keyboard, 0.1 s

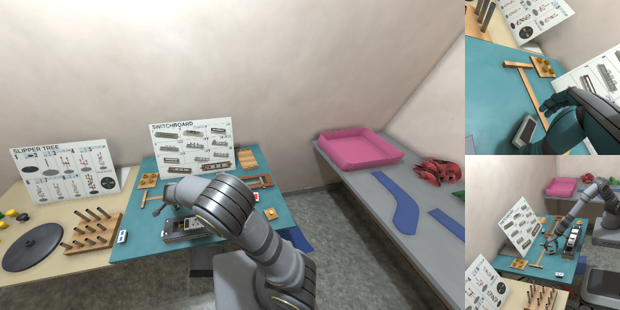R -271 642 363, 0 100 0, -60 0 80, 56, tips 13 5 105, 18 74 105, 3 74 105. Base. Head -10 44. Camera 694, 0 69 72, 100 0 0

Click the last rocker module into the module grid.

-
